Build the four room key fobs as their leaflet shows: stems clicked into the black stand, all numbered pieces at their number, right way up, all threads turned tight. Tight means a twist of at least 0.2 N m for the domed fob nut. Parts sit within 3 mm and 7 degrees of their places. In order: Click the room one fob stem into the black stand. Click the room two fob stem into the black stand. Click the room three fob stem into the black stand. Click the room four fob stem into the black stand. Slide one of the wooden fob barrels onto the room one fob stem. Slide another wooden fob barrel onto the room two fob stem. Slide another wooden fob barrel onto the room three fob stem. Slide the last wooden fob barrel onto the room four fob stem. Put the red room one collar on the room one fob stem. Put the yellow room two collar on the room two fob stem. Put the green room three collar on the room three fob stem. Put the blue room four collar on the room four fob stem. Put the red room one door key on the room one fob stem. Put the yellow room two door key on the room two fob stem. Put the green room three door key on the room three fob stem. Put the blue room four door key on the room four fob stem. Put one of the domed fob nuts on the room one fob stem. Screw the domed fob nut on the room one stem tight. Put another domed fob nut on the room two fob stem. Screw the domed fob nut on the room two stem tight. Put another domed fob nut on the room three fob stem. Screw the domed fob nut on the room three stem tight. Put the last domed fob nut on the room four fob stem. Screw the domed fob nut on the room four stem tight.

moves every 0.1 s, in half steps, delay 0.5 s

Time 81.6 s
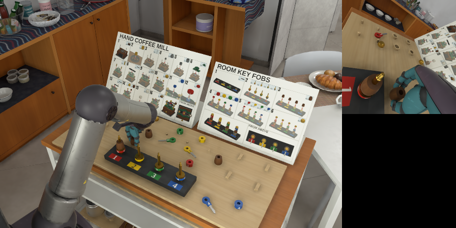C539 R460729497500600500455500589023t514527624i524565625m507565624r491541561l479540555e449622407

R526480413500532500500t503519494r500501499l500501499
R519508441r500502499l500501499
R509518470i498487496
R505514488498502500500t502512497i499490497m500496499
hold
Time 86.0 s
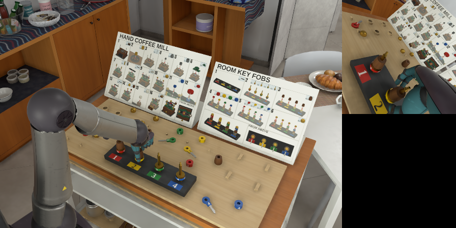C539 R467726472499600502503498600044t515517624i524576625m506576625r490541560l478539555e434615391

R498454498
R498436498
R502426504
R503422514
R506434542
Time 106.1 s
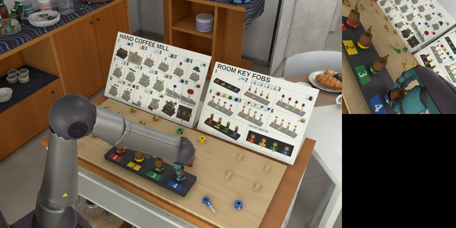C539 R505725449504600501503499600022t515528624i524564625m506565626r490543556l478541551e447617388

Rt501500500i500500501m500499500
Rt500498500i500502500m500502500
Rt500496500i500505500m500504500
Rt500491500i500511499m500509499r500499502l500499502
Ri500509500m500508500r501497503l500499504
Rt500496500m500505500r500498506l500499503
Rr500499504l501499505
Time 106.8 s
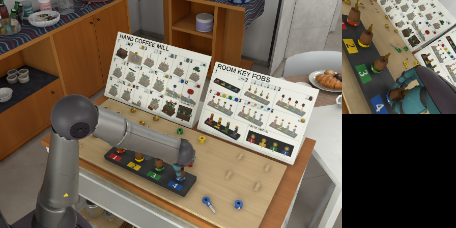C539 R505726449504600501503499600025t516526624i524565626m506566626r490543556l478541551e447617388

hold
R500496500r500500502l501499504
R500488500r500500502
R500474498r500500502
R498454498r500500502l500500501
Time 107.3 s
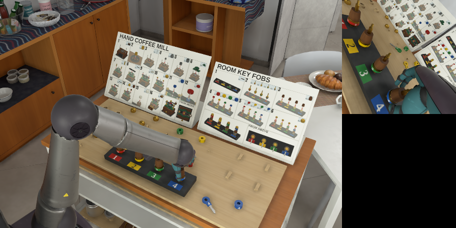C539 R505726449504600501503499600041t515518624i524574625m506575625r490540561l478540555e447618388

R498434498r500500502
R502422506r500500502
R507418516
R518434543498496500500
R533462578498492502500
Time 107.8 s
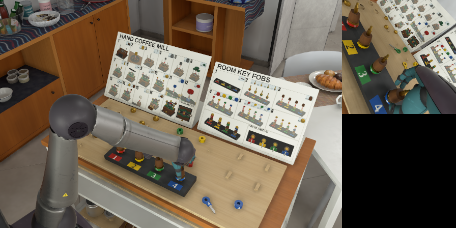C539 R505723449504600501503499600041t515519624i524575625m506575625r490540564l479539559e445617388

R540508598498486504500
R542554598500482506500
R533590578500482506500
R522610553500486506500
R513604533500490502500
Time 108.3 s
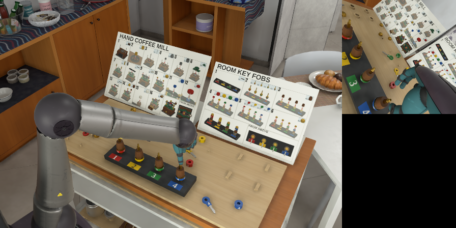C539 R507708456504600501501499600041t515519624i524575625m506575625r490540566l478539559e442616388

R505582516
R502552504e527522515
R498526498e512510509
R498508498502500500500e504504506
hold
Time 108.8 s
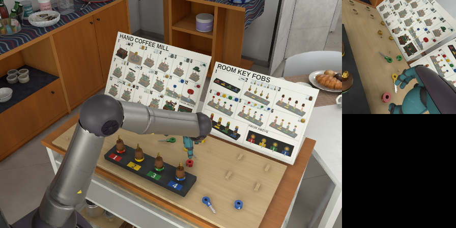C539 R514725472500600499490501600041t515519624i524575625m506575625r490540566l478539559e462626399

R500500498
hold
hold
hold
hold
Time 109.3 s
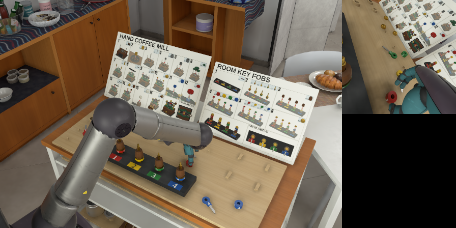C539 R514732473500600500489500599041t515519624i524575625m506575625r490540566l478539559e465629401

R500498498
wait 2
R500508498
R500518498
R500526498
R500526498
R498522498
R498516498
R498508500
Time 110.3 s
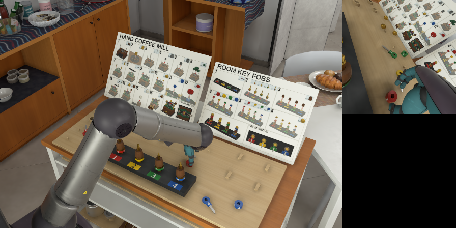C539 R515734473500600500489500599041t515519624i524575625m506575625r490540566l478539559e466629401

hold
hold
hold
Rt500505500i500495500m500495500
hold
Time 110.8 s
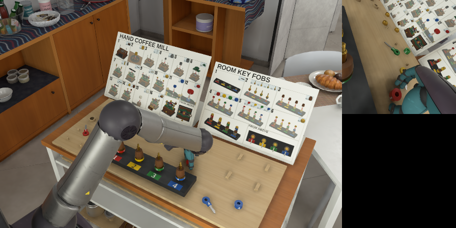C539 R515738473500600500489500599041t515519624i524575625m506575625r490540566l478539559e469631402

Ri500495500m500495500
Rt500504500i500494500m500495500
Ri500495500m500495500
Rt499504500i500494500m500495500
Rt499504500i500494500m500495500
Rt500504500i500494500m500495500
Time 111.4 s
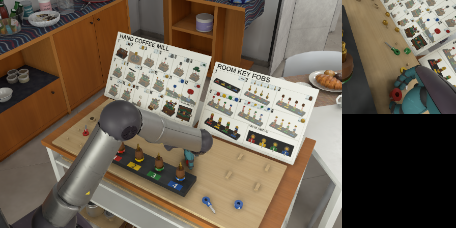C539 R515738473500600500489500599032t516523624i524570626m506570625r490540566l478539559e469631402

R500500498t500501500i500498500m500499500
Rt501508498i499496498m500497498r500500499l500500499
Rt502516495i498493497m500494496r500500497l501500497
Rt502521493i498490496m500491495
R498496498t502520494m500491497r500500497
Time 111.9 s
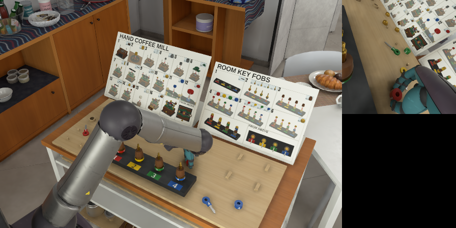C539 R515738473500600500489500599022t515526625i524563626m506564626r490540566l478539559e469631402

R498486498i499490497r500500497l501500498
R494470500l501500498
R476446503r500500497l500500498
R452426508m499490496r500500497l500500498
R427416511
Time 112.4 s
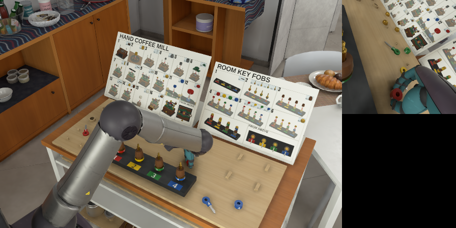C539 R515738473500600500489500599019t515528624i524562625m506563625r490540563l479539557e469631402

R411416514500502500500r500501497l500501498
R399422516
R391428517500504500500
R387436517m500491496r500501499l500501499
R383444519500504500500
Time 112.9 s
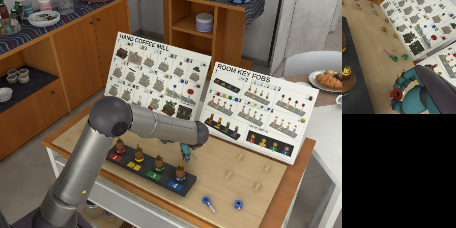C539 R508727474500600500489500599019t515528624i524562625m506563625r490540559l479539554e460625400

R381452519
R377458519500504502500r499501499l500501499
R375468518
R375476518
R379490519500502500500
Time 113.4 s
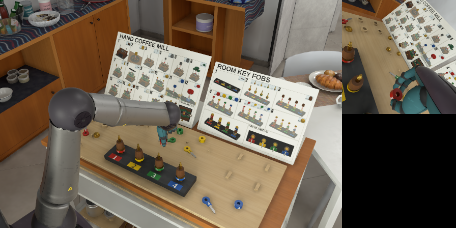C539 R485712478500600500492500600019t515528624i524561625m506563625r490542557l478541552e440616393

R389500517
R421514513
R456522506
R482520499
hold
